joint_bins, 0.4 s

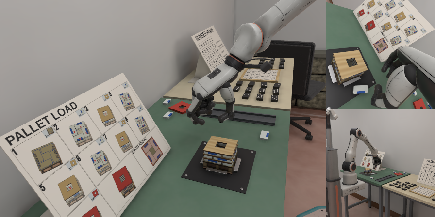R joints -11 13 118 39 22 -69, 606 173 84, 1 -1 -100, 83 56 0, 26, tips 24 34 155, 24 100 156, 9 62 106, -14 57 94, -30 56 84. Torso joints 479. Base. Camera 419 871 483, 41 -81 -42, -90 -42 -9

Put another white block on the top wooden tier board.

146 153 121 167 172 33 49 128 128 128 128 128 128 128 128 128 128 128 128 128 128 128 128 128 128 128
